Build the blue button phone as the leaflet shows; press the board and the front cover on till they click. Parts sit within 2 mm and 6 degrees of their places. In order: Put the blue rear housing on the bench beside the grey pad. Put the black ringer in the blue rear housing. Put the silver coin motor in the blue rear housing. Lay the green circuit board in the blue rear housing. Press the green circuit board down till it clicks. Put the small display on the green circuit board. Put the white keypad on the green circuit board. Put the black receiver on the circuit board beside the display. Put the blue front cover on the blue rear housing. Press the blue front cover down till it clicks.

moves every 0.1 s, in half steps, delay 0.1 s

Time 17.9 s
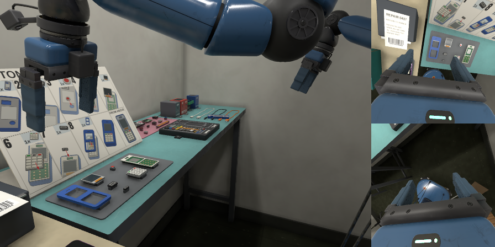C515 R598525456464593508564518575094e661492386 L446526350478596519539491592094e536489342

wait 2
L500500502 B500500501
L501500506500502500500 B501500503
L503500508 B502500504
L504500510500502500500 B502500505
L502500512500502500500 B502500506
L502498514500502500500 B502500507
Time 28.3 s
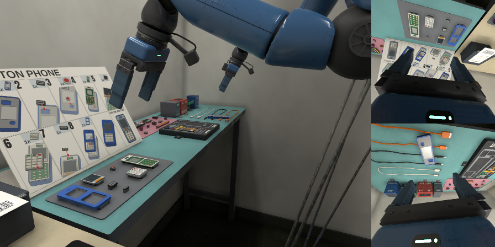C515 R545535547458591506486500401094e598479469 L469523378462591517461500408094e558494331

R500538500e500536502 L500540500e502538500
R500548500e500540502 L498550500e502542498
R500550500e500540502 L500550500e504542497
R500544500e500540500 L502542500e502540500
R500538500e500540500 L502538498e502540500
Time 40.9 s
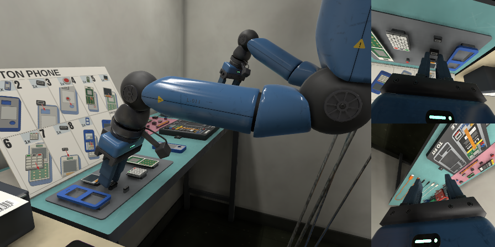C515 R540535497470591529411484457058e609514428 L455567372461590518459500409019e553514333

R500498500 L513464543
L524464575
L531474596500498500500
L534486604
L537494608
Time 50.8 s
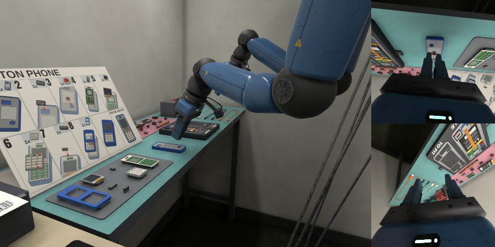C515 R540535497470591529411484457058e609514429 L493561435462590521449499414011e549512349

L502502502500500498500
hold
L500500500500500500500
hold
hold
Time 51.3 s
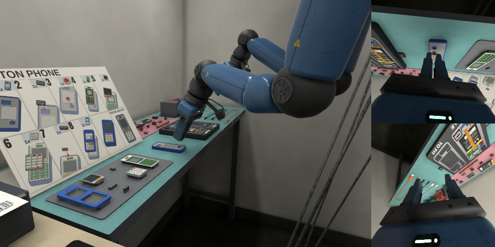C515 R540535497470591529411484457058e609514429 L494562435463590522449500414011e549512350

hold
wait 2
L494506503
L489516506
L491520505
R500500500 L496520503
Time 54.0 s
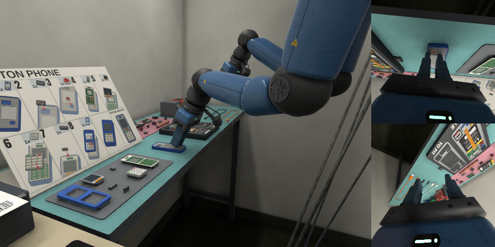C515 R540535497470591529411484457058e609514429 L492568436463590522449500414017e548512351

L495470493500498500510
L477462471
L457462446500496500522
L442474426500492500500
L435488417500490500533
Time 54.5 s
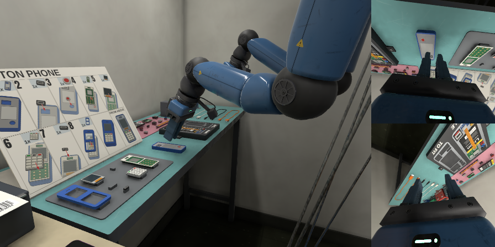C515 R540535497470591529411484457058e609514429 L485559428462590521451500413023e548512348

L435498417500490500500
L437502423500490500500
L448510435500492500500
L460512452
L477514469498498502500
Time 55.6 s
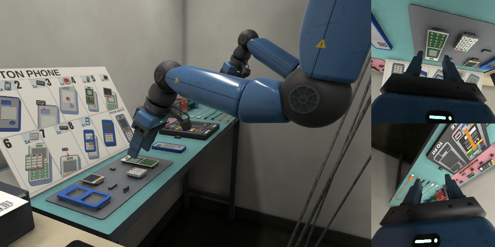C515 R540535497470591529411484457058e609514429 L467563405461590518459500409050e548514340

L492506503
L487514506
L491520505
L496520503
L500514500
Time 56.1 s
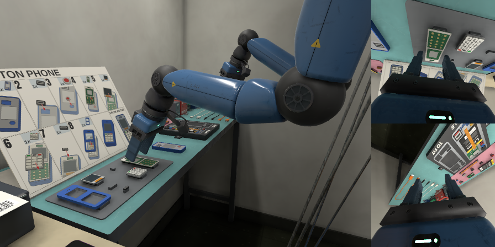C515 R540535497470591529411484457058e609514429 L465566406461590518459500409050e547513341

L500508500
hold
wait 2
L500500500500500500489
hold
hold
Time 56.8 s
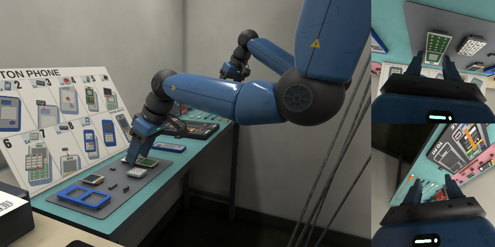C515 R540535497470591529411484457058e609514429 L465568406461590518459500409050e547513341

hold
hold
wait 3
L500486500
L505472503
L519460521500498500500
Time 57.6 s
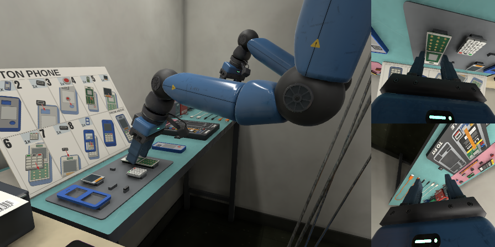C515 R540535497470591529411484457058e609514429 L465567406461590518459500409042e547513341

L535456543500496500500
L548470559500494500500
L552490565500494500500
L547504557500496500500
L535512545
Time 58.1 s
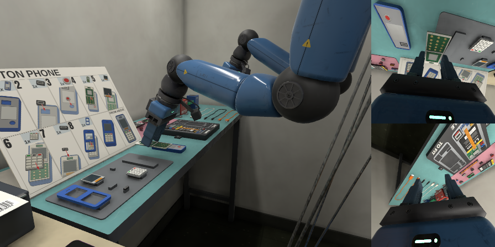C515 R540535497470591530411484457058e609514429 L475559417460590516462500407042e547513345

L522516525
L510514511
L503508504
L502502502
hold
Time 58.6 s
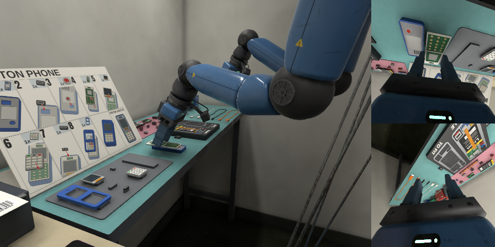C515 R540535497470591529411484457058e609514429 L480562424460590516463500407042e547512348

hold
L500500500500498500500
hold
hold
hold
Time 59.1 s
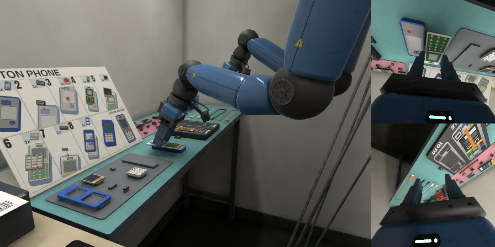C515 R540535497470591529411484457058e609514429 L480562424459590516464500407042e547512348

hold
L502500512
L506500527
L510502539500502500500
L511506545
L509508543
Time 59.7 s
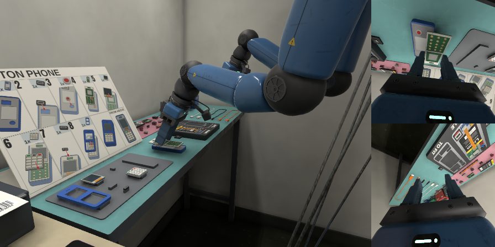C515 R540535497470591529411484457058e609514429 L482563432460590516463500407042e545511353

L507512533
L507516519
L503518508
L500514502
L500508500
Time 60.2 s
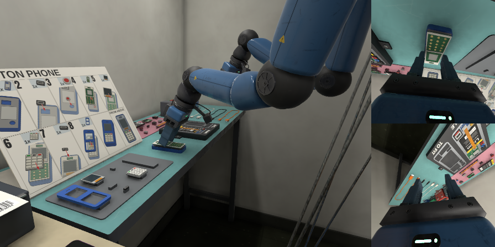C515 R540535497470591529411484457058e609514429 L483567437460590516463500407042e544510357

hold
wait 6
L500500500500500500505
hold
hold
hold
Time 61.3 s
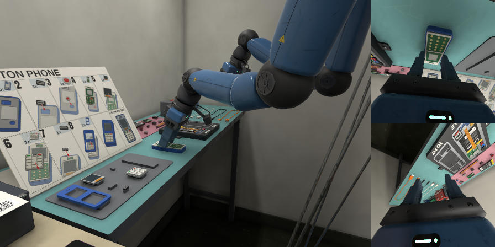C515 R540535497470591529411484457058e609514429 L483567437460590516463500407042e544510357

hold
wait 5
L500494498
L500488498
L500490500
hold
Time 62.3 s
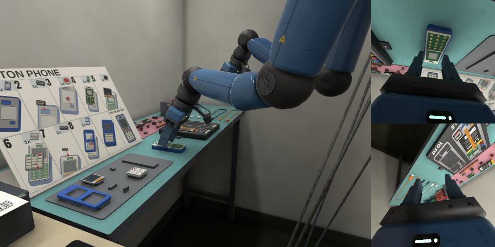C515 R540535497470591529411484457058e609514429 L483566437460590516463500407047e544510357

hold
L500500500500500500478
hold
hold
hold
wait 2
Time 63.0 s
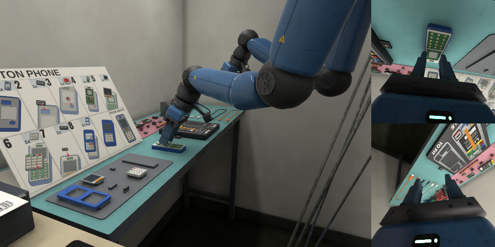C515 R540535497470591529411484457058e609514429 L483566437460590516463500407027e544510357

hold
L500504500
L500508500
L500510500
L500510500
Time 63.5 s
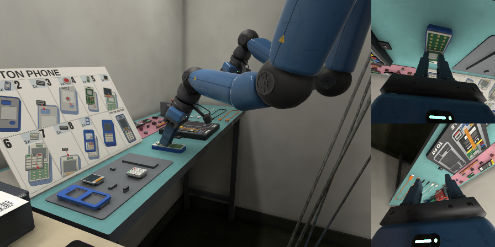C515 R540535497470591529411484457058e609514429 L483567437460590516463500407025e544510357

L502512500
L502518498
L502520498
L502522498
hold
hold
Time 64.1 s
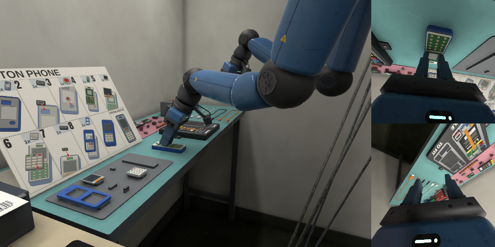C515 R540535497470591530411484457058e609514428 L483567437459589517463500407025e544510357

hold
hold
L502528498
L502534498
L502536498
L500540498
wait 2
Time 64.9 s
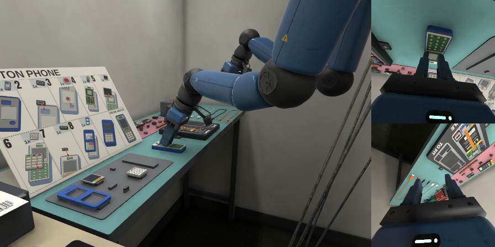C515 R540534497469590530411484457058e609514428 L483567437458589517463500407025e544509357

L502540498
hold
hold
L500528498
L500518498
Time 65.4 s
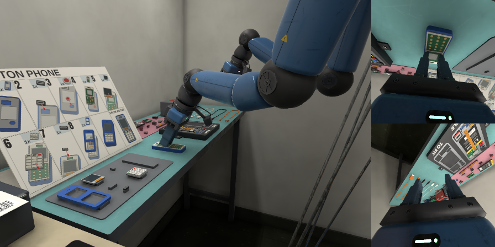C515 R540534497469590530411484457058e609514428 L483568437458589517463500407025e544510357

L502508500
L502498500
L499484496
L494470489502500500503
L476464461500502500500
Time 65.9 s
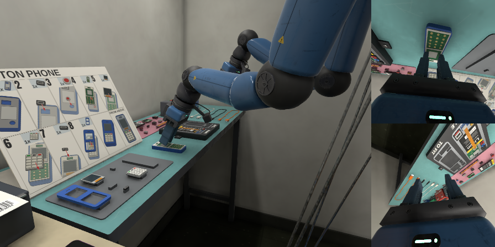C515 R540535498470591529411484457058e609514429 L482564436460590516463500407025e544510356

L455464432500502500508
L442476414
L437488405500502500504
L434496403
L435498405500502500504
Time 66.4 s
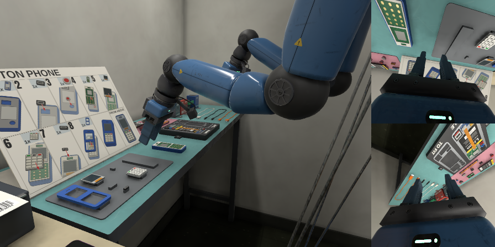C515 R540535497470591529411484457058e609514429 L469558416460590517461501408037e545512347

L437500405
L436502403498502500500
L437502407498502502500
L440504410500502502500
L450510423
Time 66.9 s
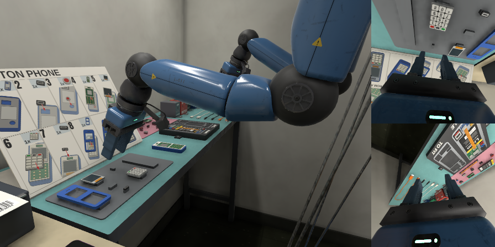C515 R540535497470591529411484457058e609514429 L451559390460590518459500409041e544513340

L461512441498500500503
L476514463498500500500
L489514481
L496510490
hold
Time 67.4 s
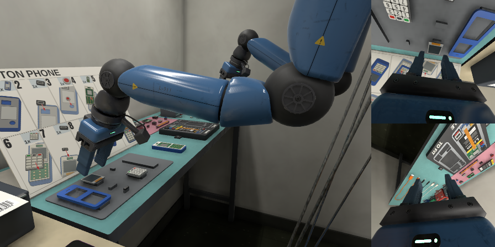C515 R540535497470591529411484457058e609514429 L444562378461590518459500409044e541513338

hold
hold
hold
L494506503
L489514506
L491520505
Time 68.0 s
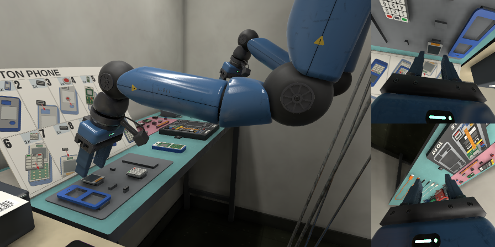C515 R540535497470591529411484457058e609514429 L442564378461590518459500409044e540512338

L496520503
L500514500
L500508500
hold
hold
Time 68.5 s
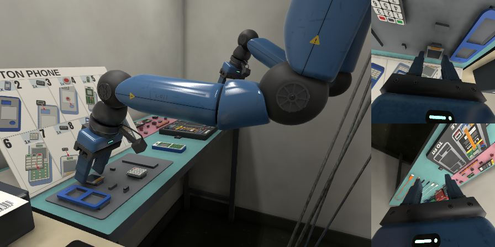C515 R540535497470591529411484457058e609514429 L442568379461590518459500409044e539512339

hold
L500500500500500500488
hold
hold
hold
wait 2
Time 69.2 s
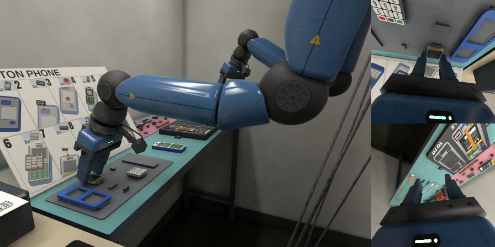C515 R540535497470591529411484457058e609514429 L442568379461590518459500409034e539512339

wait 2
L502484502
L507468509
L526462536
L545466566
L558476586500498500500
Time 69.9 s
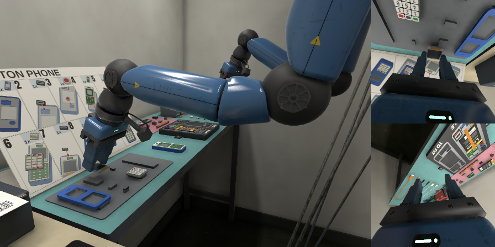C515 R540535497470591530411485457058e609514429 L447560387460590518459500409034e541513340

L563486595
L564494597500498500500
L562498598502496500500
L564500597
L563500595
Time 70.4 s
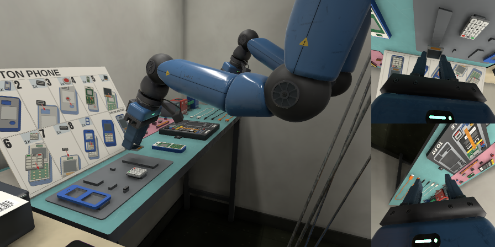C515 R540535497470591530411485457058e609514429 L465558413460590517461500408034e544512346

L563502593500498498500
L560504590
L550506577
L539510559502500500500
L524512537
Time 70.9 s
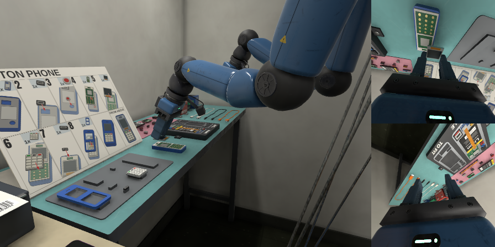C515 R540535497470591529411484457058e609514429 L479560434460590516463500407034e543510355

L513512520
L505506507500500500500
L502502502
hold
hold
hold
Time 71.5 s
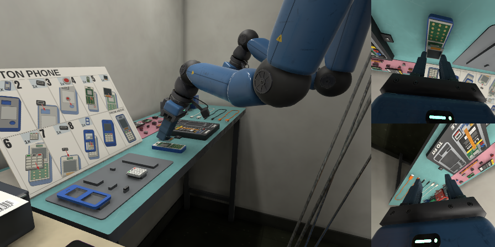C515 R540535497470591529411484457058e609514429 L481562438460590516463500407034e543509358

hold
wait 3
L492506503
L487514506
L490518504
L496520501
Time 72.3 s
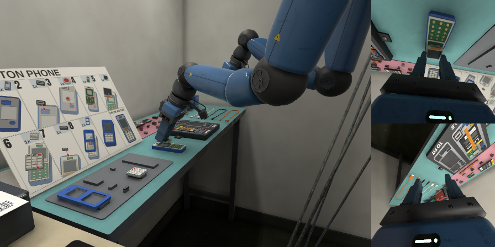C515 R540535497470591529411484457058e609514429 L479565439460590516463500407034e542509360

L500516500
L500508500
L502504500
hold
hold
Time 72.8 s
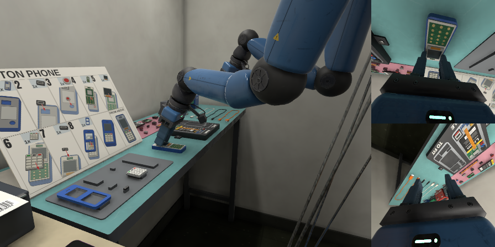C515 R540535497470591529411484457058e609514429 L479567439460590516463500407034e542508360

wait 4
L500498500500500500506
hold
hold
hold
L500500500
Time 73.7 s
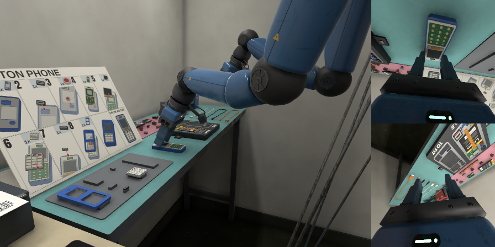C515 R540535497470591529411484457058e609514429 L479567439460590516463500407040e542508360

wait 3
L499486496
L498472488
L492464461
L485466427
L481476406500502498500
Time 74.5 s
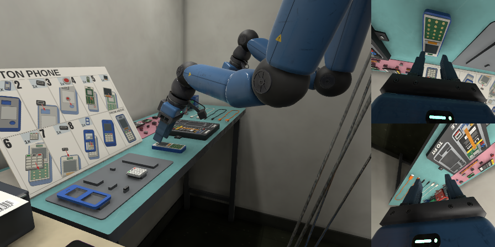C515 R540535498470591529411484457058e609514429 L478561433460590516463500407040e544511353

L478486394500504498500
L477494392
L477500392500502500500
L478504396498504500500
L481506404
